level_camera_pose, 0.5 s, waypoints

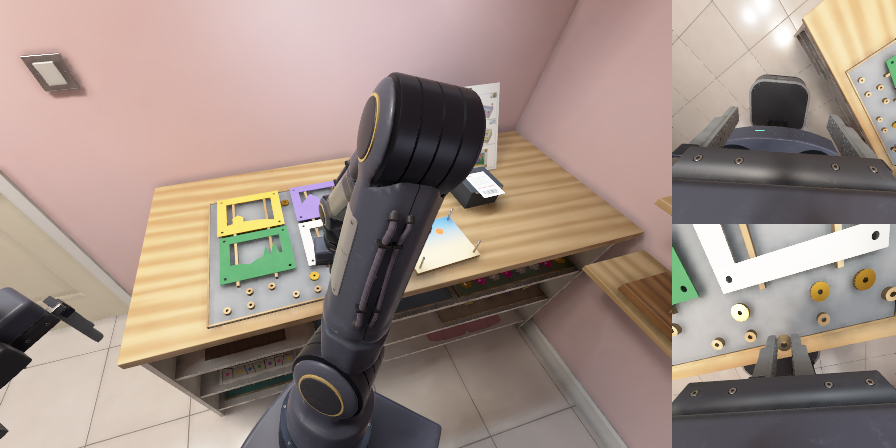R 7 625 401, -1 100 0, 99 1 10, 16. L -361 400 105, 0 100 0, 43 0 90, 110. Base. Head -64 48. Camera 691, 0 74 67, 100 0 0
R502656350499600500599501510016 L410600276500600500543500590110 B500500500 E500500

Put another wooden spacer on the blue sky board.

R526645356499600500600501500000 E501500
